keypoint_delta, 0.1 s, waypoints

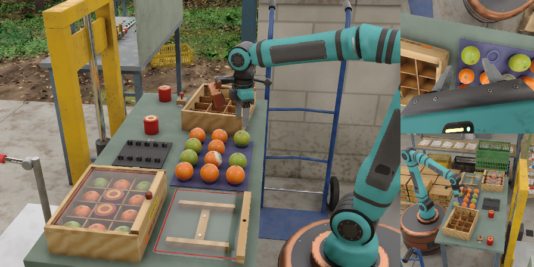R 134 662 1394, 0 100 1, 22 0 -98, 68. Base. Camera 1570, -1 46 89, 100 2 0

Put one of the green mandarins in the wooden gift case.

R501517489498500500501500501 B500500500
